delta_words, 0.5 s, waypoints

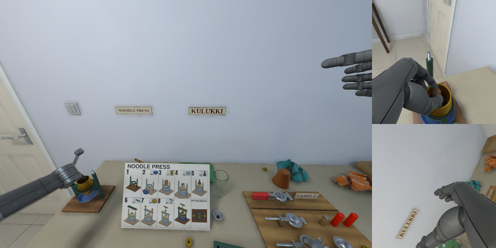R 305 -2 263, -43 21 88, 90 15 41, 96, tips 15 -12 123, 21 106 124, 4 106 125, -13 107 122, -28 104 102. L -555 520 482, 1 81 59, 100 0 -3, 5, tips 15 -31 124, 16 -58 125, 6 -44 73, -10 -41 64, -21 -39 58. Base. Camera 693, 0 40 92, 100 0 0

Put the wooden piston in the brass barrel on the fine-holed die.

R right 0 tipaway 0 L left 2 up 3 close 5t504465483i507532483m500500494r500500494l501499495 B500500500
